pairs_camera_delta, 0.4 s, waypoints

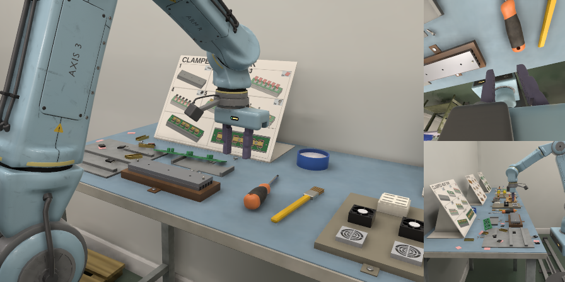R 36 15 746, -2 96 27, 78 19 -60, 36. Base. Camera 335, 2 -96 -28

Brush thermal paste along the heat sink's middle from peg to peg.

position x=+124 y=+55 z=-17 rotation rx=-0.2 ry=+2.6 rz=+0.2 | base forward=+0 left=+0 turn_left=+0.0
